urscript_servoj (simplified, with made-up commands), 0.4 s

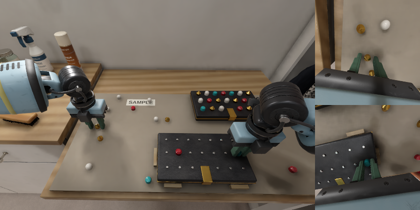R joints 86 57 -63 128 -100 101 -113, 389 -251 59, 0 0 -100, 0 -100 0, 18. L joints 118 44 -106 99 -90 76 -126, 513 234 23, 0 0 -100, -1 -100 0, 34. Torso joints 426. Base. Head 0 46. Camera 184 0 476, 70 0 -72, 0 -100 0
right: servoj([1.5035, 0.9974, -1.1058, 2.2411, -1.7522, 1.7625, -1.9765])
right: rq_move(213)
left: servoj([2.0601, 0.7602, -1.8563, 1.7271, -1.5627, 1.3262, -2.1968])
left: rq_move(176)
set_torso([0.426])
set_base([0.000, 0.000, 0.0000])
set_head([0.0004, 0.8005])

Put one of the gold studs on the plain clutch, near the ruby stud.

right: servoj([1.5020, 0.9979, -1.1068, 2.2426, -1.7548, 1.7609, -1.9756])
right: rq_move(190)
left: servoj([2.0598, 0.7605, -1.8566, 1.7275, -1.5635, 1.3254, -2.1968])
left: rq_move(255)
